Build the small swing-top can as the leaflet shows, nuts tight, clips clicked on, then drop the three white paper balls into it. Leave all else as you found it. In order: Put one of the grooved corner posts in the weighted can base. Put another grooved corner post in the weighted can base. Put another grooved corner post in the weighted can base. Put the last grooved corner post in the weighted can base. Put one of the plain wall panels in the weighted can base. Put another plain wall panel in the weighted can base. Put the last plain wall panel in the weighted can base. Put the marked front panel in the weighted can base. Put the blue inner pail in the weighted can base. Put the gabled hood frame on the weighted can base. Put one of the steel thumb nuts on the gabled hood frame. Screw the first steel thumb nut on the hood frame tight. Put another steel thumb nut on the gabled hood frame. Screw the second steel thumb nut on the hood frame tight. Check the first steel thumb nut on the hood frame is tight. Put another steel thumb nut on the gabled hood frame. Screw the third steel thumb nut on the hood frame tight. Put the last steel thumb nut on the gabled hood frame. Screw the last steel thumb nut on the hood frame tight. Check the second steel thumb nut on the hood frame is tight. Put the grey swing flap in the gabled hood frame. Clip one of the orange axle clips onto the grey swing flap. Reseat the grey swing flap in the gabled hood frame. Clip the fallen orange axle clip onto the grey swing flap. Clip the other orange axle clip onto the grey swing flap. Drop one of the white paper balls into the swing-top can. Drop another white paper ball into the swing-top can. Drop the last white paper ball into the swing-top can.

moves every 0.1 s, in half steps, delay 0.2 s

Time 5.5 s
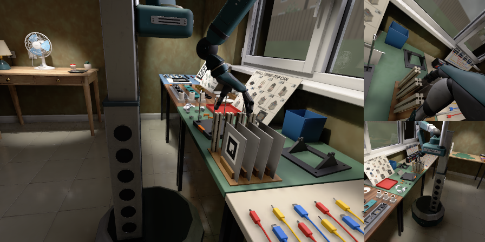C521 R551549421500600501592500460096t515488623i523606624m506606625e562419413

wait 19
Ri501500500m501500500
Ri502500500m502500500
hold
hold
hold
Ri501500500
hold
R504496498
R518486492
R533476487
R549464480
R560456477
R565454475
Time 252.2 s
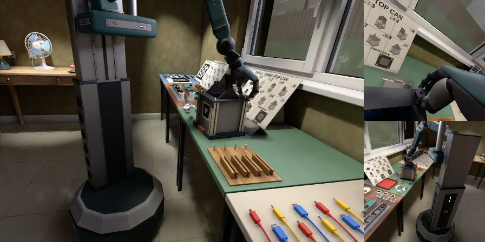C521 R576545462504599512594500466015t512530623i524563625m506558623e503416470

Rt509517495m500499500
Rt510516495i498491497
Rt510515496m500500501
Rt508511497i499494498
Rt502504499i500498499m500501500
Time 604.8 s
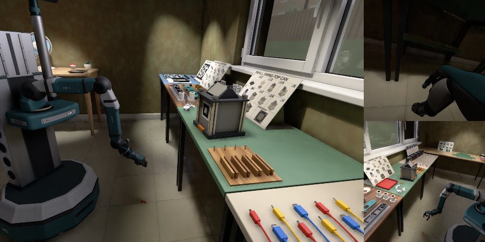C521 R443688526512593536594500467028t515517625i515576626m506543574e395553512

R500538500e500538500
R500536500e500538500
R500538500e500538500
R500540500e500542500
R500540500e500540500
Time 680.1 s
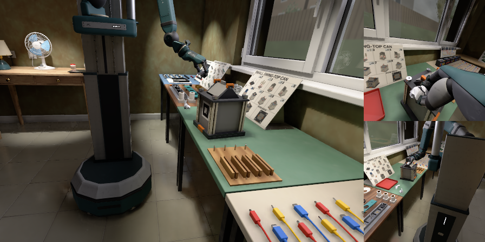C521 R531529502543586527566491426006t515534624i524555626m506553626e461404515

R504500429514528483500
R503502428514526483500
R504504426514526483500
R503510428515526481500
R504516438513522485500
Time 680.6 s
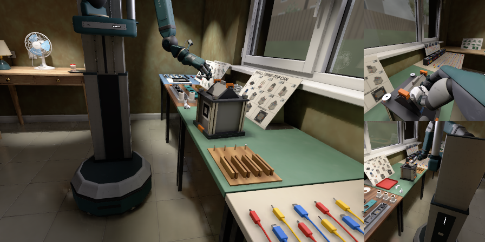C521 R534529483562574526544495410006t515534624i524555626m506553626e460410506

R501524462508514491500
R498524483
R497512494
R498502496
hold
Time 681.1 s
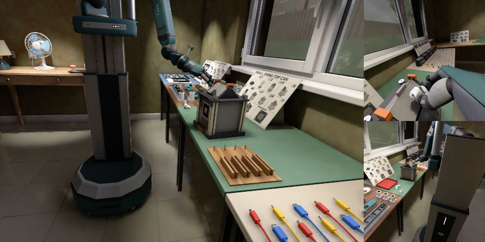C521 R536534470573565522529500404006t515534624i524555626m506553626e460419500

hold
hold
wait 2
R516518505501498498500
R531534511
R535536511500496500500
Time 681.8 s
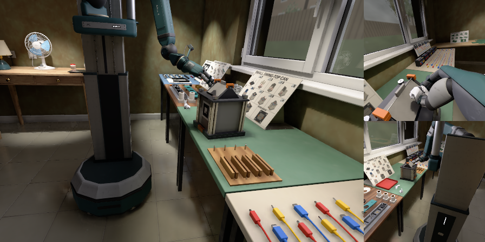C521 R536534470573565522529500404006t515534624i524555626m506553626e460419500

R532530509500496500500
R527526509500496500500
R527524509
R527524509500496500500
R524522507
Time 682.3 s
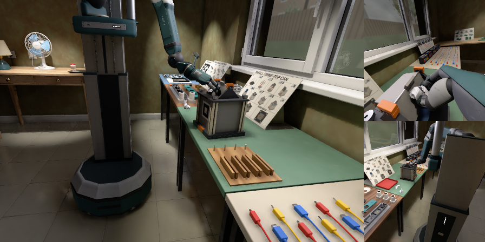C521 R544542473573564525532500405005t515534624i524555626m506553626e463430502

R514514504
hold
hold
hold
Rt501500500i500501500m500501500
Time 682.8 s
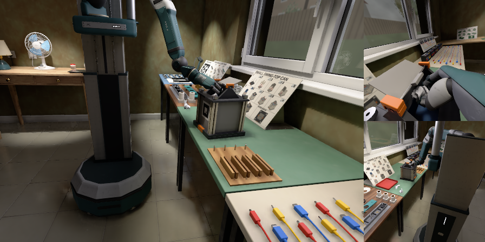C521 R549547474572564526534500406005t515534624i524555626m506553626e465436503

Rt500494500i501508500m500510500
Rt500487500i500517500m500519500
Rt500485500i500517500m500519499
Ri500514500m500514500
Rm500508500
R501498498m500508500
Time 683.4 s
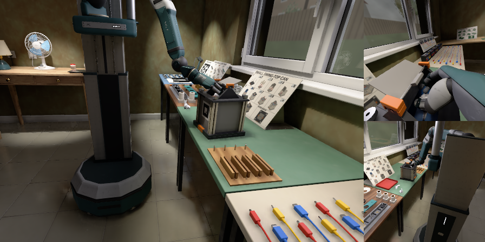C521 R549547474572564526534500406029t515524624i524568626m506568625e465436503

hold
Rm500508500
Rm500509501
Rm500510501
Rm500511501
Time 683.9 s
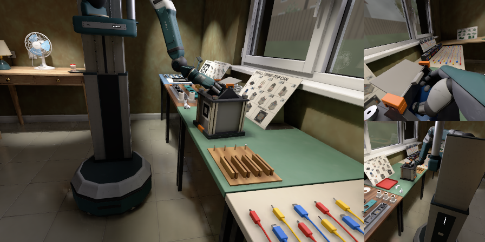C521 R549547475572564526534500406040t515518624i524575625m506571625e465436503

Rm500511500
Rm500510500
hold
Rm500511500
hold
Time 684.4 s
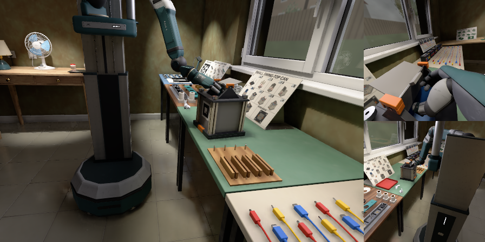C521 R548547474572564526534500406042t515518624i524575625m507573625e464436503

R502496501
R490486497m499511501
R478474494501504498500
R468462491503504499500
R459458490502504501500
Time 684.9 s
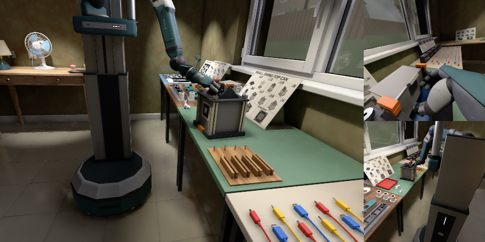C521 R546545473572564525533500406043t515518624i524575625m507576625e464434502

R457454491500504500500m500496500
R466444499499502502500t500486500i500514500m500506500
R481432510498498503500m501505500
R491440532493490508500
R496466558488482514500
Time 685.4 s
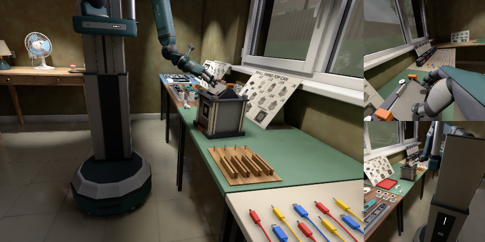C521 R536533470573564522529500404049t515516624i524578626m506583626e460420500

R499488573486476517500
R501496579485472519500
R499496578484472516500
R498498580484472516500
R498498580484472516500
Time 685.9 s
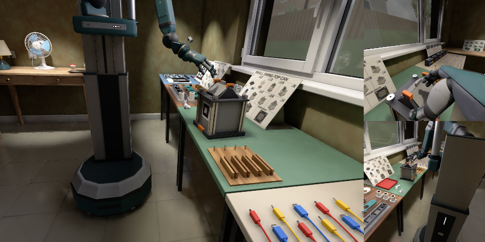C521 R534525485560575526546494411070t515504624i524589626m507589626e459407508

R497498577485472514500
R495498576485472514500
R494498575485470514500
R492496574483470513500
R488498572484470512500
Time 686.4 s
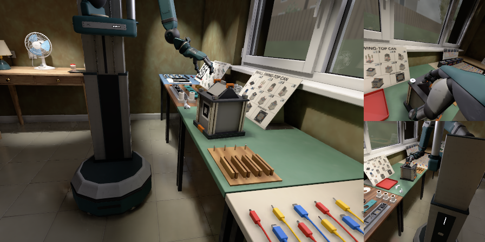C521 R532525508540588527571490430070t515504624i524589625m507589626e460401518

R487498571486470513500
R485498570486470513500
R483498569484470512500
R483498566485470510500
R481500565485470510500
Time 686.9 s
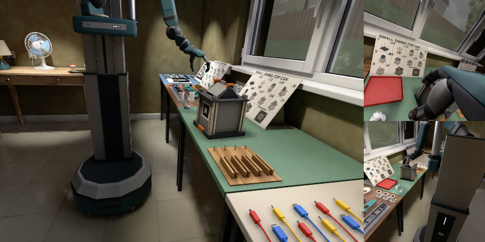C521 R528525526522595522589490455070t515504624i524589625m507589626e459397528

R480500567485468510500
R478500566485468510500
R477504563486468508500
R477514563486468508500
R477526563486468508500
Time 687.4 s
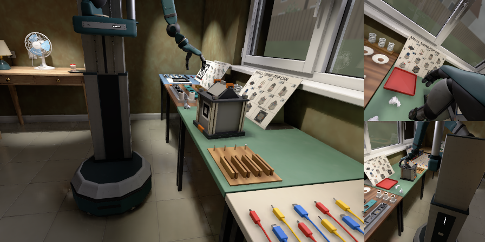C521 R522525543508599511599494484070t515504624i524589625m507589626e458393537

R480544555487472506500
R484564544491478504500
R489578531494486503500
R495584516
R499586506500498500500
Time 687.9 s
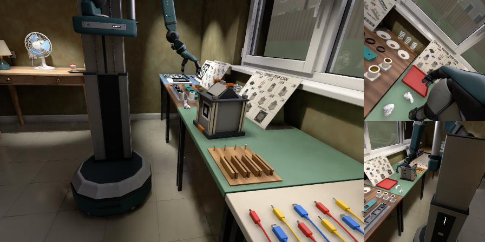C521 R516535555501600501600499509070t515504624i524589625m507589626e461399546

R499586502
R499588502
R500588500
R500576500
R498558499
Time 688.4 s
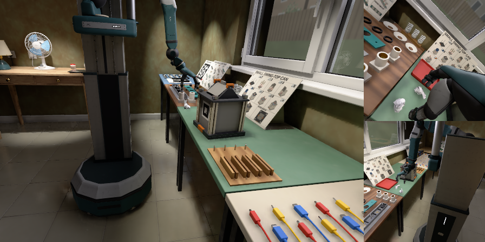C521 R516562557500600500599500512070t515504624i524589625m507589626e469420548

R498536499
hold
hold
hold
hold
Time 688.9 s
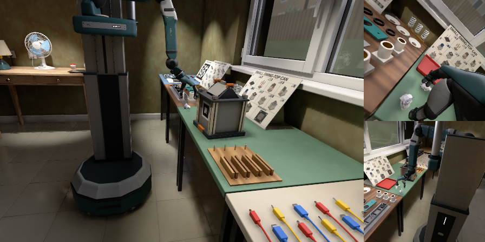C521 R516573557500600500599500512070t515504624i524589625m507589626e472433548

R500500500
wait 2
R497534505500498500500
R496564511
R497562510
R498548503
R498542499
R498536499
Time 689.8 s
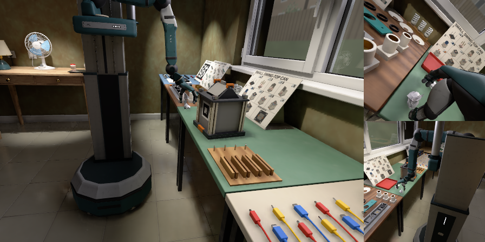C521 R515583559500600500599500513070t515504624i524589625m507589626e472443549

R500522500
hold
hold
Rt500507500i500494500m500494500
Rt500513500i500488500m500488500
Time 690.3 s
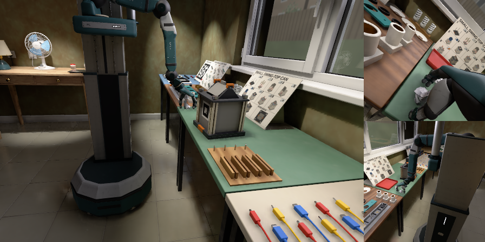C521 R515590559500600500599500513070t515504624i524589625m507589626e471451549

Rt500513500m500488500
Rt500512500i500488500m500488500
Rt500510500i500488500m500487500
Rt500509500i500488500m500488500
Rt500509500i500494500m500494500
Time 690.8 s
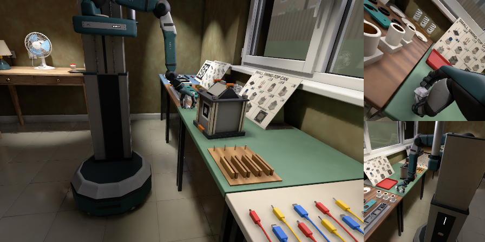C521 R515590559500600500599500513042t515518624i524575626m507575626e471451549

Rt500499500m500498499
Rt501509498i499494499m499493498
Rt502518495i498488497m499488496
Rt502526492i498485496m499485495
hold
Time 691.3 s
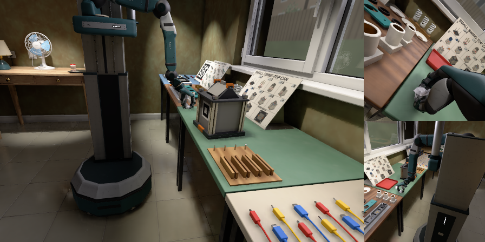C521 R515590559500600500599500513023t515526624i524565625m506564625e471451549

Rt501511496m500493498
Rt500503500i500496499m500498500
Rt500499501i500497500m500499501
Rt499498501i500498500
Rt499498501i500498500
Rt499498501i500499500m500499500
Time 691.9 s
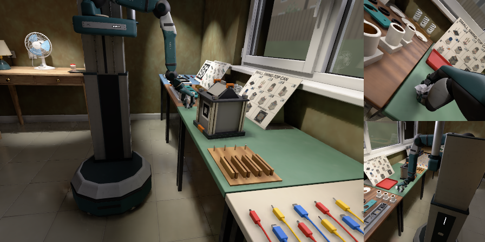C521 R515590559500600500599500513004t516538622i523558624m506556623e471451549

Rt499499501
Rt500499501m500500501
Ri500499500
R500494500
R500478500
R500456500
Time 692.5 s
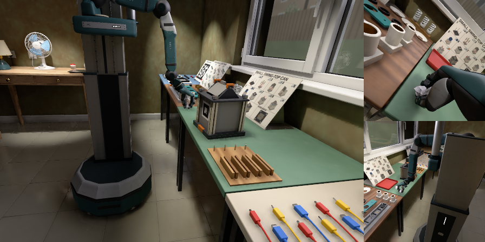C521 R515590559500600500599500513011t515532624i524558625m506557625e471451549

R497432501i500499500
R499416502
R500408500
R500404500
R500404500
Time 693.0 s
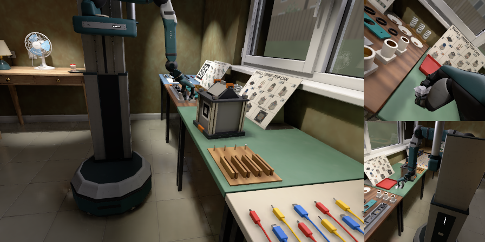C521 R515573559501600500599499513011t515531625i524558625m506557625e472437549

R499404502
R500404500
R501404498t500501500
R504406493502504501500
R507410483504510500500
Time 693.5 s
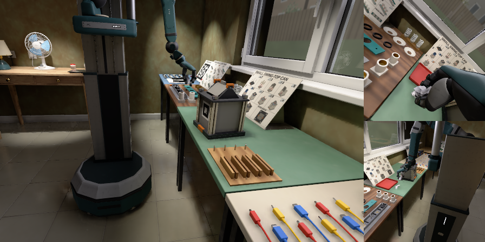C521 R515547559501600500599499513011t515531625i524558625m506557625e467411549

R514424464508520498500
R518442448512528495500m500498500
R521464440513530494500
R524482438514532492500
R523494437514532492500i500498500
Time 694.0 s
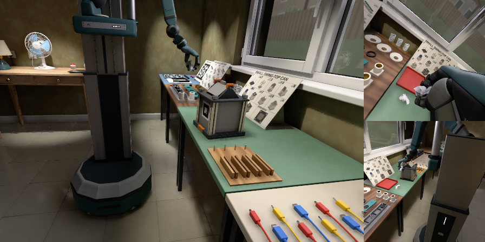C521 R518528552503600506600497499011t515531625i524558625m506557625e458393543

R522498434515532490500t500502499
R522500434515532490500
R520500433515532490500
R518500432515530490500
R517500431515530490500t500502500
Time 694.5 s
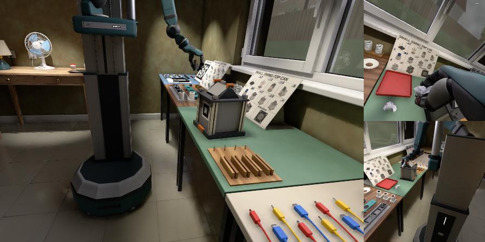C521 R525525536515597518594492468010t515531624i524557626m506556626e458394534

R513502429516530488500
R512502428514530487500
R511500425514530487500
R509500424515530486500
R506502425517530487500
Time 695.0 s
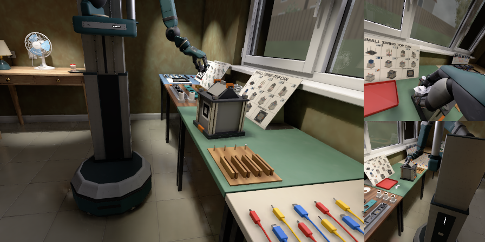C521 R530525516532591526579490439010t515531625i524557626m506556626e460398524

R505502424517530487500
R503500423515528486500
R499502421513528485500
R499502418514528483500
R499502418516528484500
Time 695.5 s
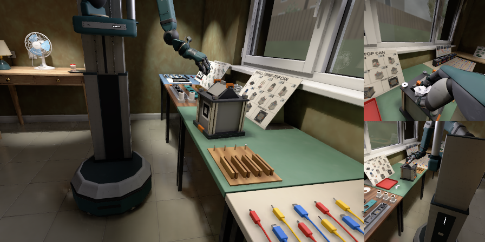C521 R533525496551581528557492418010t515531625i524557626m506556626e459403514

R500502419516528484500
R498508423514526483500
R498526432512522484500
R498538448509516489500
R498538471506510494500
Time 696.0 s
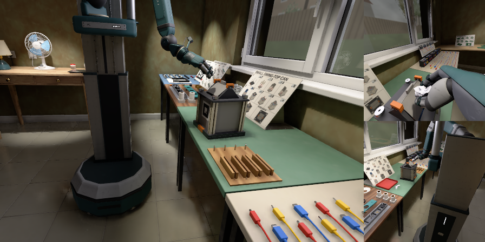C521 R534526475570568523534498406010t515531625i524557626m506556626e459410504

R497530489
R498516496
hold
hold
hold
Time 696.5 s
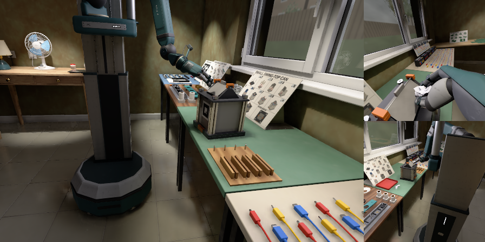C521 R534534470574564522528500404010t515531625i524557626m506556626e460419499

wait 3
R518516506498498499500
R535532511498494499500
R540536511
R535530511500496500500
R529526510500496500500
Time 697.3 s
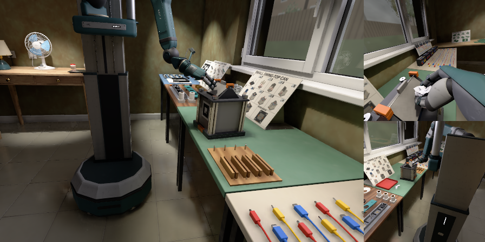C521 R539538471573564523530499405010t515531625i524557626m506556626e461424500

R527526509500496500500
R528524507
R526522508500498500500
R516514505500498500500
hold
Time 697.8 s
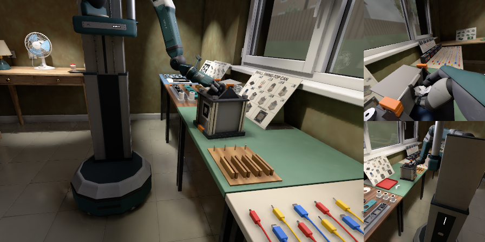C521 R548546474572564526534500406010t515531625i524557626m506556626e464434502

hold
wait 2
Rt500501500i500501500m500501500
Rt500495500i500508500m501508500
Rt500489500i500515500m500516500
Rt500488500i499517500m500517500
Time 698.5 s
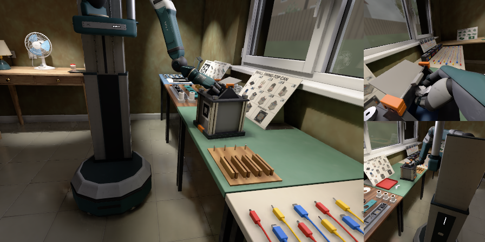C521 R549547474572564526534500406010t515531625i524557626m506556626e465436503

hold
Rm500507500
Ri500502500m500506500
Rm500507500
hold
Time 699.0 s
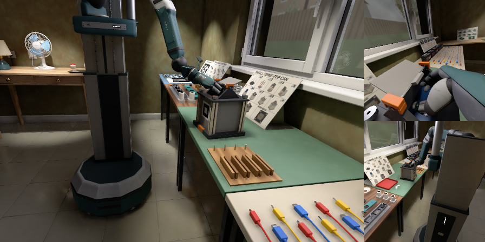C521 R549547475572564526534500406039t515519625i523575626m506571626e465436503

Rm500508500
Rm500508500
Rm500508500
Rm500509500
Rm500510500
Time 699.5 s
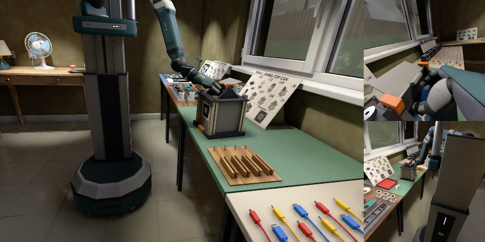C521 R548547474572564526534499406040t515518625i524575626m507572625e465436503

hold
Rm499511501
hold
R500494500m499512501
R490486497502502501500
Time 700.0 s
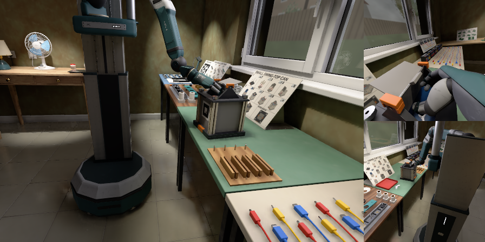C521 R548547474572564525534499406041t515518625i524575626m507573625e465436503

R478474494
R467462490501504498500
R458456489501506498500t500491500i500509500m500514499
R457454491500506500500m500505500
R468446500499502502500m501500500
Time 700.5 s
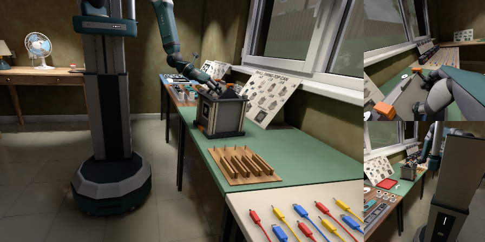C521 R543541472573564524531499405046t515518625i524575626m506583625e463429501

R482432511498498503500m501495501
R494440534493490508500m500495500
R500468560488480514500
R503490575484474516500
R506496582484472516500
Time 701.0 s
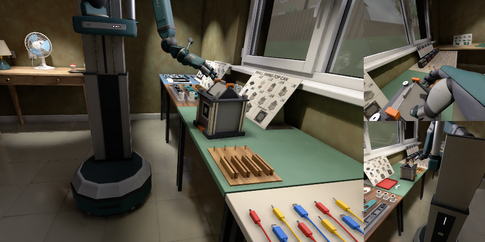C521 R535526475570568523534497406060t515509625i524584626m506585625e459412502

R506496582484472516500
R504498581482470515500
R504498581483470513500
R504498581483470513500
R502498580484470512500
